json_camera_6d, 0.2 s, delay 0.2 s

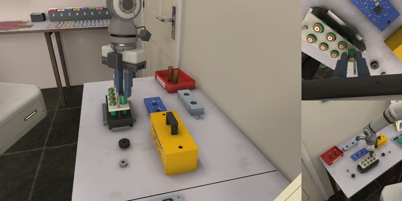R -75 -24 596, -5 90 43, 85 27 -46, 17. Base. Camera 1182, -1 -87 -49
{"arm": {"position": [-0.075, -0.024, 0.596], "rotation": [0.531, -0.338, 0.777, 0.846, 0.267, -0.461], "gripper": 0.017}, "base": [0.000, 0.000, 0.000]}

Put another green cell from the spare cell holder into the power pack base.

{"arm": {"position": [-0.075, -0.008, 0.606], "rotation": [0.531, -0.337, 0.778, 0.846, 0.269, -0.461], "gripper": 0.000}, "base": [0.000, 0.000, 0.000]}
